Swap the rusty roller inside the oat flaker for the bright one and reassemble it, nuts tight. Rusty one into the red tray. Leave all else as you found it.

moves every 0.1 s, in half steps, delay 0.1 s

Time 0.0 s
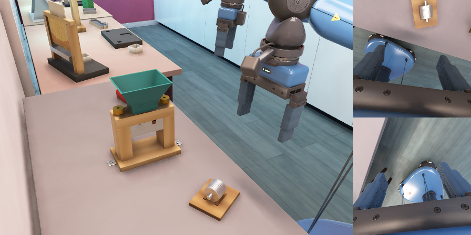C531 R537581483490599496540508591095e616548466 L541581375493600501444495583094e621541362

hold
B502499500
B506498500
B512496500
B518494500
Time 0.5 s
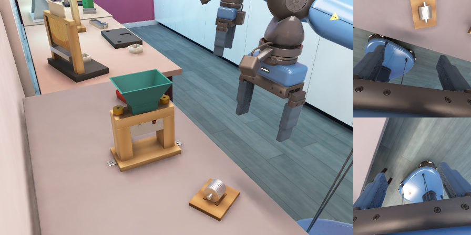C531 R535580484490599496540508591095e613548466 L539580375493600501444495583094e618541362

B523493500
B527491500
B530490500
B532489500
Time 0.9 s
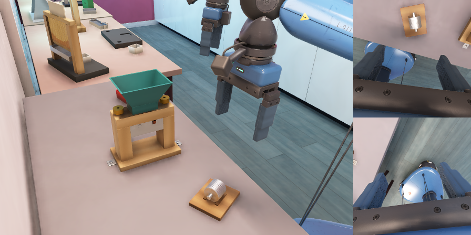C531 R522581485490599496540508591095e601548467 L526581376493600501444495583094e606541363

B533489500
B534489500
B533490501
B531490501
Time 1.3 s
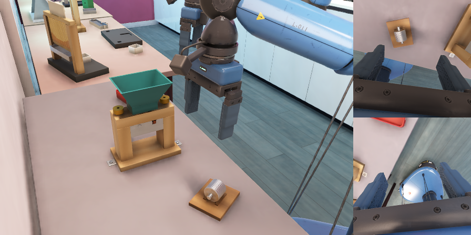C531 R506581486490599496540508591095e585548469 L510581377493600501444495583094e591541365

B528491500
B524492500
B519493500
B514495500
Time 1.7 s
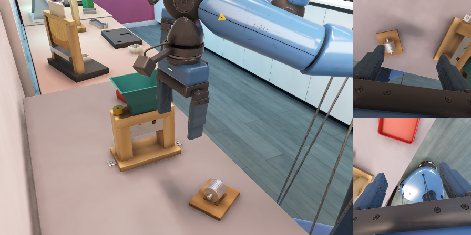C531 R494581487490599496540507591095e574548470 L498581378494600501444495583094e579541366

B509497500
hold
hold
hold
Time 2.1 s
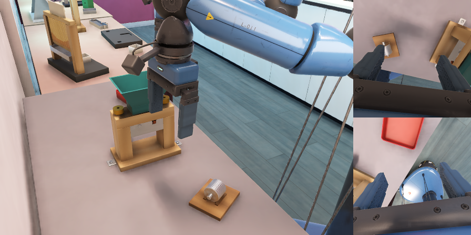C531 R492581487490599496540508591095e571548470 L496581378494600501444495583094e577541366

hold
hold
hold
hold
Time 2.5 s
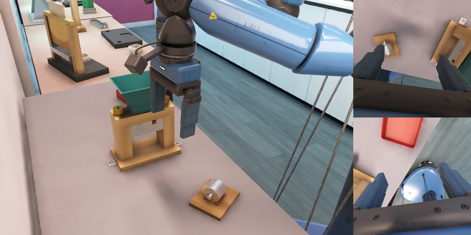C531 R492581487490599496540508591095e572548470 L497581378493600501444495583094e577541366

hold
hold
R502498496500500500460 L503498498
R503496486498504501460 L505494490499498503500
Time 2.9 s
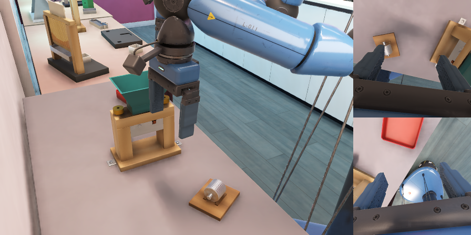C531 R492581487490599496540508591095e571548470 L496581378493600501444495583094e577541366

R502492470495510503460 L509490477499494506500
R505486440490518506500 L516482459499488510500
R507480415487524509460 L525474439497484514500
R509476402483528511468 L530470428495480515500
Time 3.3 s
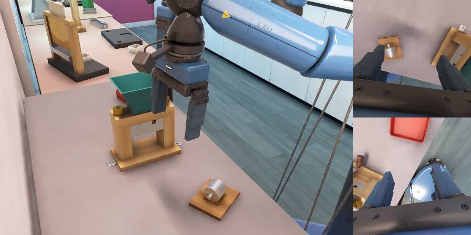C531 R493577472484598490553517583047e576549467 L500576368485599498437491577094e584544363

R510474396483532511500 L531468426496480517500
R510474396483532511500 L531468426496480517500
R508476398481530512500 L531468426496480517500
R506476399481530512500 L528468425496480517500
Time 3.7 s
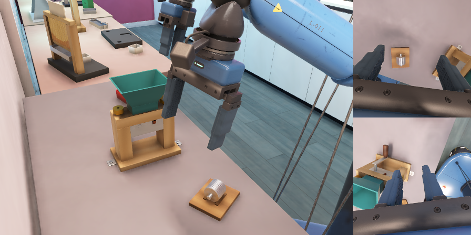C531 R495573452473595484567530568037e583550465 L507570353474596494428485568094e594547359

R506476399481532512500 L528466425496480517500
R508476400483532511500 L530466424496478517500
R506476406483528511500 L533468425494478516500
R506480427487522509500 L533468425494480516500
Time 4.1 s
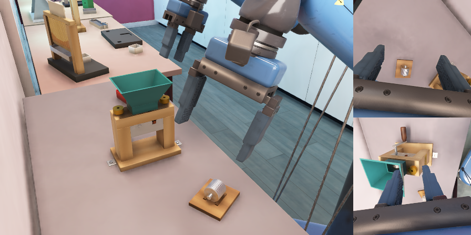C531 R496567430461590480577544546037e587550464 L513563336463592486420477556094e602549358

R503488453490516504500 L530466424496480517500
R500494478 L530466424496480517500
R498498494498502501500 L529466427496480517500
L531468426496480517500
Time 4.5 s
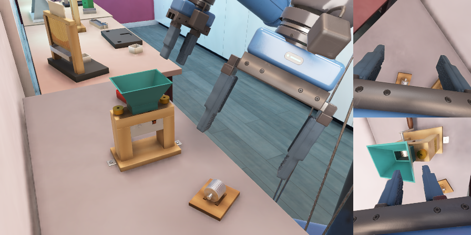C531 R496566423458588480580547538037e587550464 L520555319455586478416467544094e608550357

L529468430495480515500
L523476447496484512500
L515484464496490509500
L508492483
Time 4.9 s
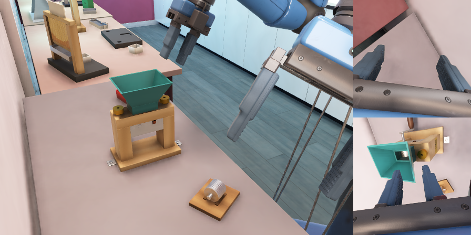C531 R497566424457588480579547538037e587550464 L525550307449581470415460535094e610550357

L501496494500498500500
hold
hold
R496510498500498500490
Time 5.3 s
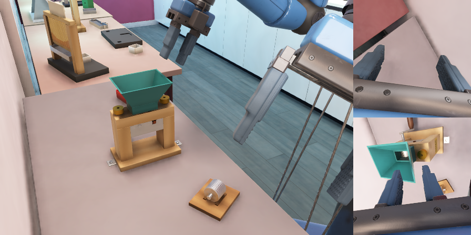C531 R496566424458588480579547538037e587550464 L525549306450581470415460534094e609550357

R490522495 L501500502
R481534493
R476540489
R477540491
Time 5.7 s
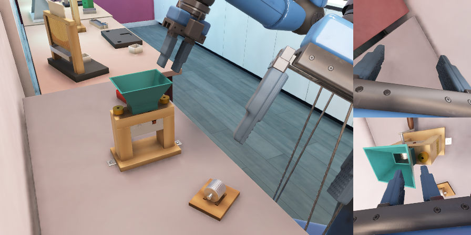C531 R493573422458588479579547539027e586550463 L525549307450581470415460534094e610550357

R483534492
R488524493
R492514495
R496506498
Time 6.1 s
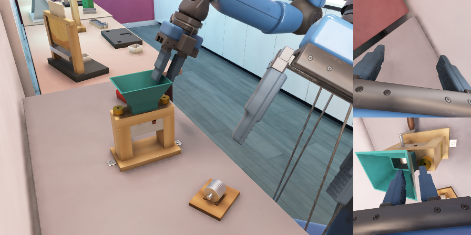C531 R490579420458588479579547539027e585550463 L525549307450581470415460534094e610550357

R500502500
hold
R500498500500500500474
R500498500
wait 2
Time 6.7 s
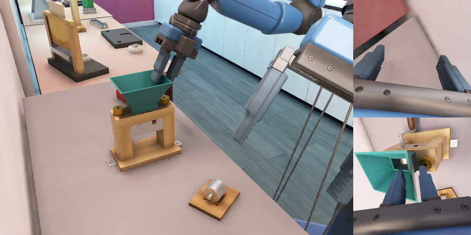C531 R490579420458588479579547539023e585550463 L525549307450581470415460534094e610550357

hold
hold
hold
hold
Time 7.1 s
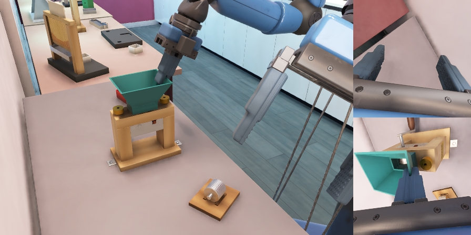C531 R490579420458588479579547539003e585550463 L525549307450581470415460534094e610550357

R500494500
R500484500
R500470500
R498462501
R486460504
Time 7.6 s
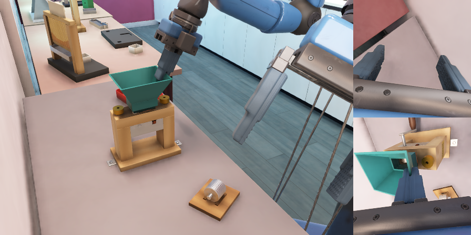C531 R490574420458588479579547539003e583550462 L525549307450581470415460534094e610550357

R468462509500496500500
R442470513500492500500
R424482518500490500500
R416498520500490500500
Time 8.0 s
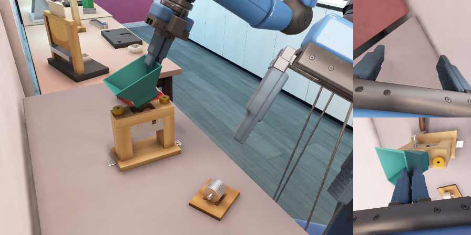C531 R480567423459588478578547542003e571548459 L525549307450581470415460534094e610550357

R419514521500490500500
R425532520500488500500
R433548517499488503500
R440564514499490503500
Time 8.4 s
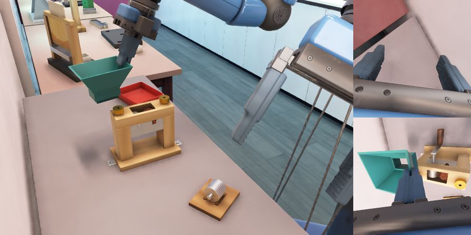C531 R463572427462589474574546549003e559544459 L525549307450581470415460534094e610550357

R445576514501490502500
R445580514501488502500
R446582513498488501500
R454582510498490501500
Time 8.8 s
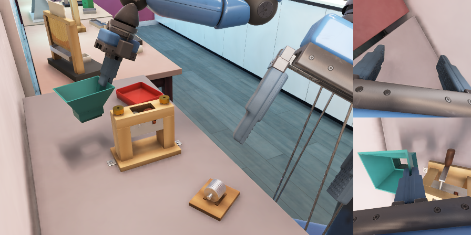C531 R448591431464588470569547556003e549540459 L525549307450581470415460534094e610550357

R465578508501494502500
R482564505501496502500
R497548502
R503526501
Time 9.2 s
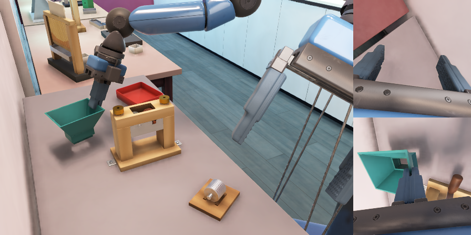C531 R443605432465588469567547558003e542536459 L525549307450581470415460534094e610550357

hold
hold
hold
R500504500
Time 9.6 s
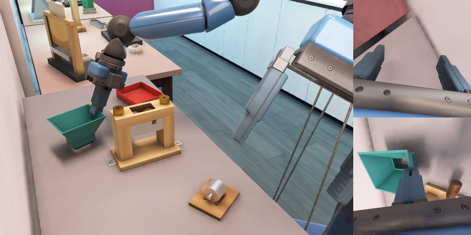C531 R444607432465588469566547558003e541536459 L525549307450581470415460534094e610550357

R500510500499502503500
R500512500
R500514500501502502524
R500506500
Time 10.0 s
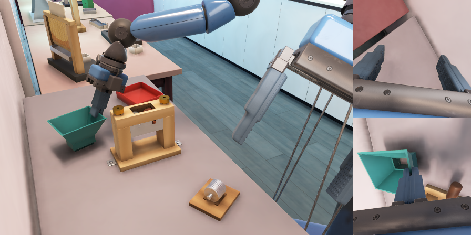C531 R443609432463588470566548558003e541536459 L525549307450581470415460534094e610550357

hold
hold
hold
hold
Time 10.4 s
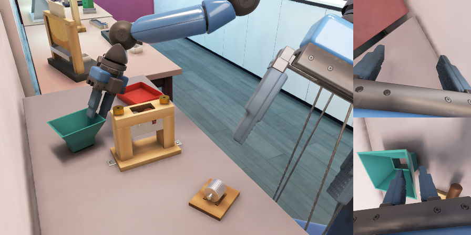C531 R443610432463588470567548557027e541536459 L525549307450581470415460534094e610550357

R500500500
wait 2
R505490504
R510480508
R516466511
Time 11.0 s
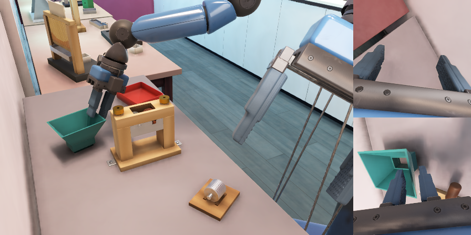C531 R444607433463588470567548557027e543537460 L525549306450581470415460534094e610550357

R523454514501502497516
R531452508501508494500
R540456500502514492500
R548462493503520486500
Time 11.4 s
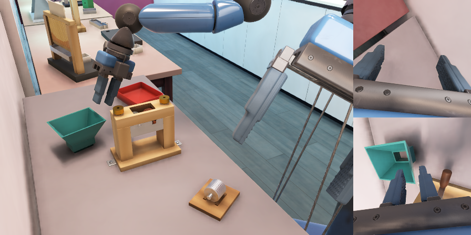C531 R451597434464589473571545554035e551541460 L525549307450581470415460534094e610550357

R552466486504526481500
R555470482505528478500
R556472481505530478500
R556470481503530479500
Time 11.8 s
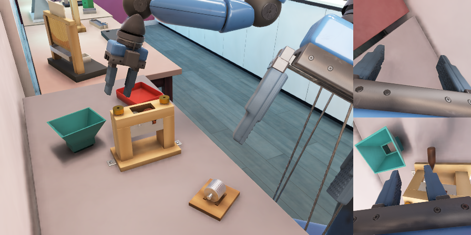C531 R463590431474595483587531538043e556543458 L525549306450581470415460534094e610550357

R556470481503528479500
R558470482505528478500
R559472481506530480500
R560480478506530480500
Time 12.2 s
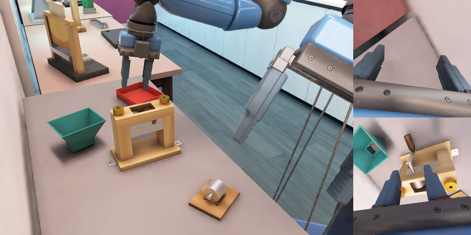C531 R476584427485598490597516518043e559544456 L525549307450581470415460534094e610550357

R560488478507528481500
R558494480508528483500
R555504482508526483500
R541516486507518488500
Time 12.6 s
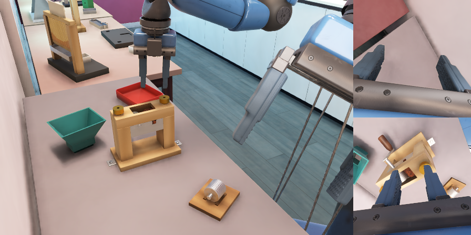C531 R489582423497600498600503497043e562545453 L525549306450581470415460534094e610550357

R525526491503510493500
R511532498501506497500
R503536501
R500530500
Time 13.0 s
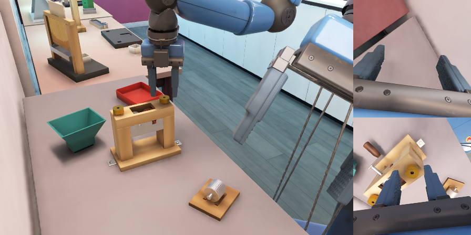C531 R492590422500600500600500492043e564545454 L525549307450581470415460534094e610550357

R500518500
R502508499
hold
hold
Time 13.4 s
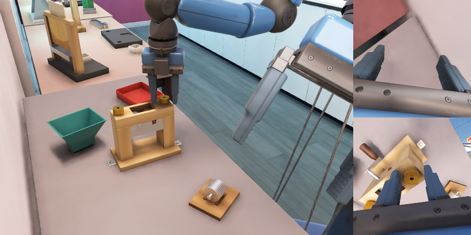C531 R492592422500600500600500492043e564545454 L525549307450581470415460534094e610550357

hold
R498500501500518500500
R498500501500542500500
R500498500500572500500
R500498500500596500500
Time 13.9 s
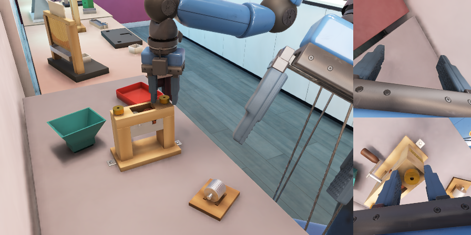C531 R492592422500600500595500470043e564545454 L525549307450581470415460534094e610550357

R500500500500606500500
R500500500500610500500
R500500500500610500500
R500500500500610500500
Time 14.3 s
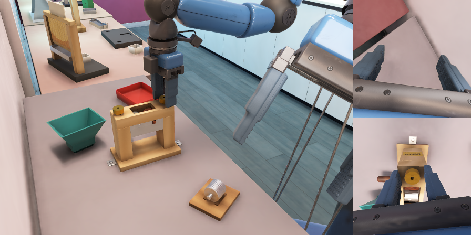C531 R492592422500600500544500410043e564545454 L525549307450581470415460534094e610550357

R502500499498610501500
R502498499498610501500
R501498502499610498500
R500498500500610500500
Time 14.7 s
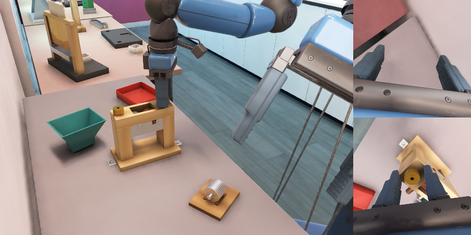C531 R492592421500600500463500407043e564545454 L525549307450581470415460534094e610550357

R500500500500610500500
R500500500500610500500
R500500500500610500500
R500500500500608500500
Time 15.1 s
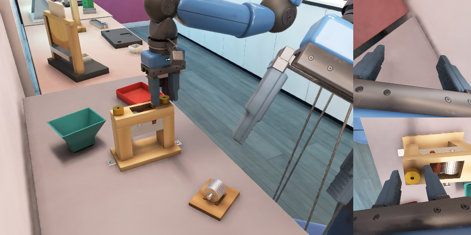C531 R492592422500600500406500466043e564545453 L525549307450581470415460534094e610550357

R500500500500608500500
R500500500500610500500
R501500502500610500500
R501498502500604500472
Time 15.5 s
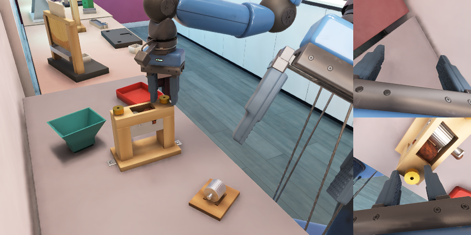C531 R492592421500600500411500546043e564545453 L525549307450581470415460534094e610550357

R502498499500576500500
R502500499500544500500
R500500500500520500500
hold
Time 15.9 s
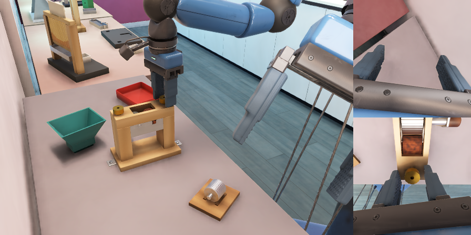C531 R492592422501600500444500583037e564545453 L525549307450581470415460534094e610550357

hold
R500500500501500502490
R500500500501500502490
R500500500500494500490
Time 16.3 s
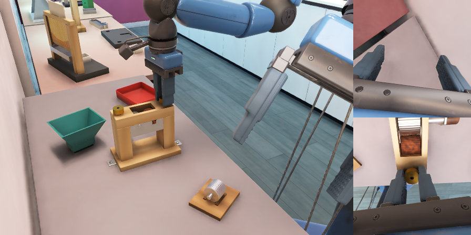C531 R492592422500600500445500583025e564545453 L525549307450581470415460534094e610550357

R500500500500466500500
R500500500500434500500
R500500500500410500500
R500500500500396500500
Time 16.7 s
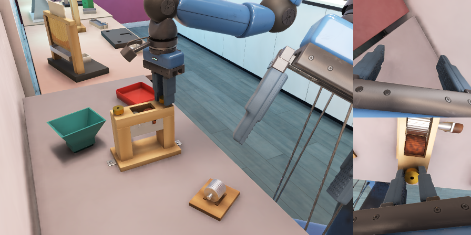C531 R492592422500600500420500560025e564545453 L525549307450581470415460534094e610550357

R500500500500392500500
R500500500500390500500
R500500500500390500500
R500500500500390500500
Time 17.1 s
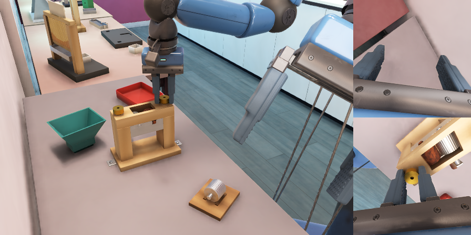C531 R492592422500600500402500482025e564545454 L525549307450581470415460534094e610550357

R500500500500390500500
R500500500500390500500
R500500500500390500500
R500500500500390500500
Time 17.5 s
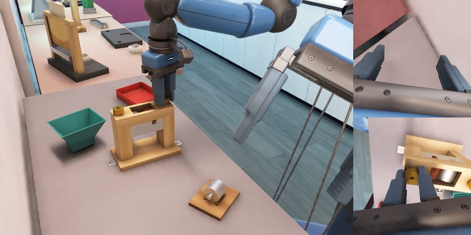C531 R492592422500600500448500415025e564545454 L525549307450581470415460534094e610550357

R502500499500390500500
R502500499500390500500
R500500500500390500500
R501500502500390500500
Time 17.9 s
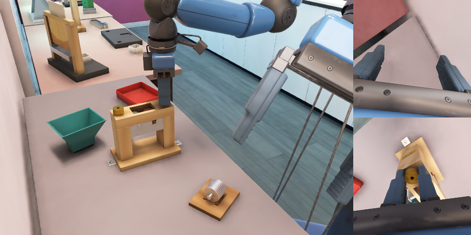C531 R492592421500600500528500404025e564545454 L525549307450581470415460534094e610550357

R501500502500390500500
R501500502500390500500
R500500500500390500500
R500500500500390500500
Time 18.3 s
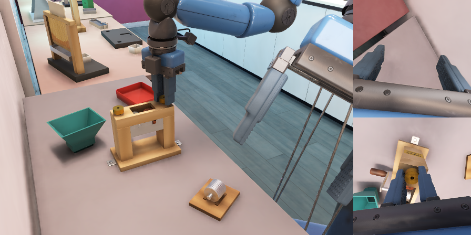C531 R492592421500600500590500457025e564545454 L525549306450581470415460534094e610550357

R500500500500390500500
R501500502500390500500
R501500502500390500500
R501500502500390500500
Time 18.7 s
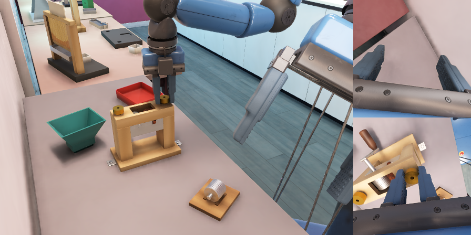C531 R492592421500600500592500538025e564545454 L525549306450581470415460534094e610550357

R500500500500390500500
R500500500500390500500
R500500500500390500500
R500500500500394500510
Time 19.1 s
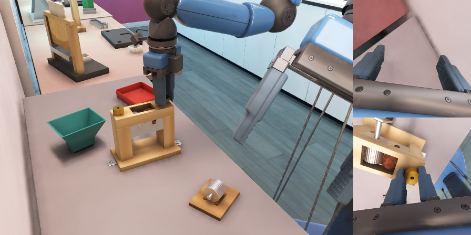C531 R492592421500600500534500594025e564545453 L525549307450581470415460534094e610550357

R500500500500414500509
R500500500500440500500
R500500500500468500500
hold
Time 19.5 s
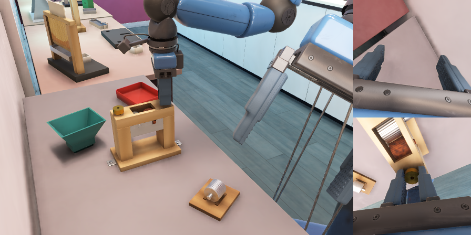C531 R492592422500600500478500597025e564545453 L525549307450581470415460534094e610550357

hold
hold
hold
hold
